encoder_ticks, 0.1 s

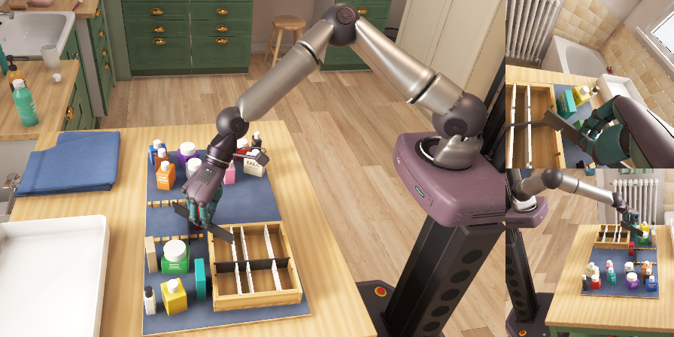R joints 39 66 53 83 -26 26 -45, 654 36 143, 3 3 -100, 67 74 4, 0, tips 15 38 123, 24 53 125, 6 53 125, -10 43 56, -22 42 51. Torso joints 811. Base. Camera 707 745 872, -17 -76 -63, -98 17 6
2490,2798,2651,2989,1754,2345,1532,0,15,38,123,24,53,125,6,53,125,-10,43,56,-22,42,51,811,0,0,2048

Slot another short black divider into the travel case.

2517,2825,2719,3030,1718,2406,1450,0,16,47,120,23,49,124,6,49,123,-11,43,56,-21,41,51,810,0,0,2048
